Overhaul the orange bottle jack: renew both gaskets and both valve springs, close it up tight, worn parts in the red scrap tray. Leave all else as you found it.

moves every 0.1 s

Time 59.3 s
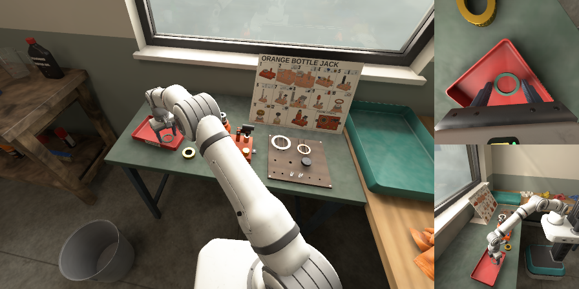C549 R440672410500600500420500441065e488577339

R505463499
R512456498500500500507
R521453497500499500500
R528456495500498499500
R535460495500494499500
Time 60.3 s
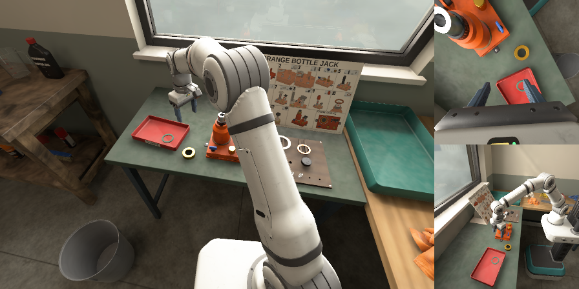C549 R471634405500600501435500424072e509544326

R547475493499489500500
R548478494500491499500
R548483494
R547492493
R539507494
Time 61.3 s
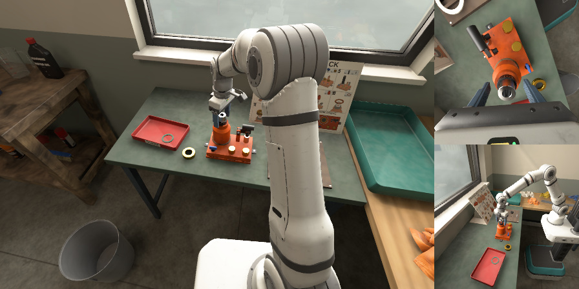C549 R504639401500600500445500417072e525536321

R500511500
R500504500
hold
hold
hold
hold
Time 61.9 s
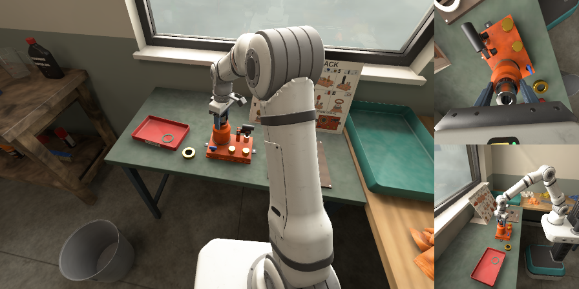C549 R504642401500600500445500417056e525537322

R500489500
R501476500
R501460500
R500449499
R500446500
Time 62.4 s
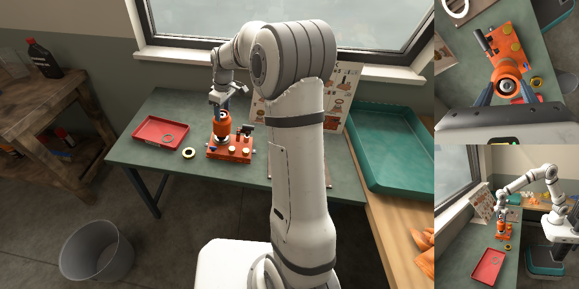C549 R504631401500600500445500417056e526533317

R500447500
R500451500
R499455501
R494466509
R488480519
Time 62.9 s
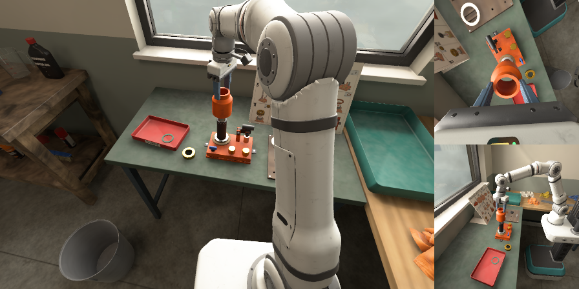C549 R504605402500600500445500417056e527530313

R480495532500499500500
R474504541500497500500
R472512544500492500500
R473518542501486500500
R478528536501482500500
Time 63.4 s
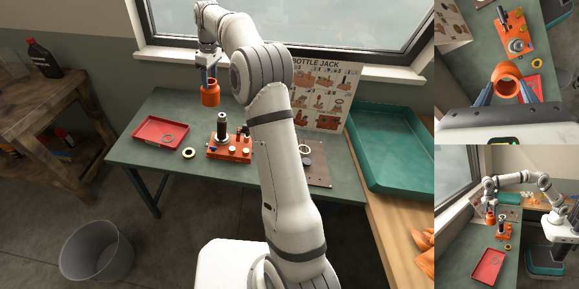C549 R491607422500600500455500411056e518548333

R482539528501481500500
R488548519501481500500
R492551512501484500500
R496551507500490500500
R498551504
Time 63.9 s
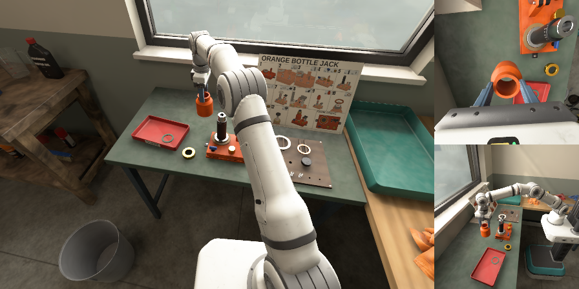C549 R484633433500600500482500402056e513565344

R499548502500499500500
R500541500
R500529499
R500520499500500500510
R500509500500500500509
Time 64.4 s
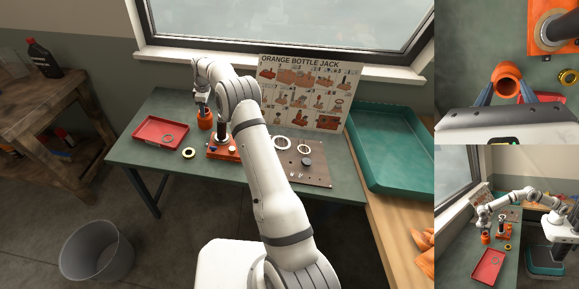C549 R484654433500600500483500401056e512571347

R500503499
hold
hold
hold
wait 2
R501490500
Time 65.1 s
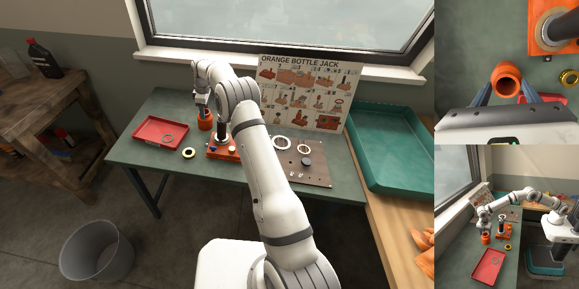C549 R484655433500600500483500401065e512571348

R501478499
R502467493500497497500
R503462485499494493539
R506466471499490487500
R508474460499486482500
